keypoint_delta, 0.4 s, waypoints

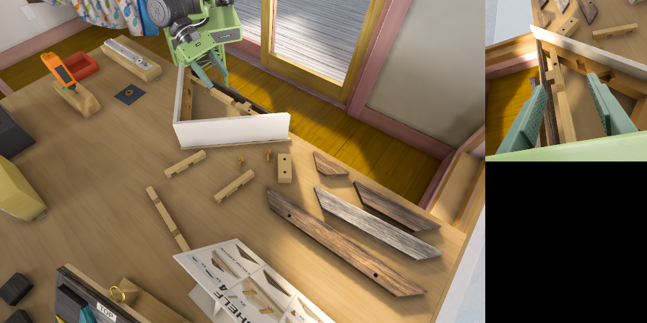R -99 525 657, 55 64 -53, -69 0 -72, 56. Base. Camera 703, -4 83 56, 100 5 0

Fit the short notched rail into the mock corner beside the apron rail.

R460527365483505485496505508 B500500500
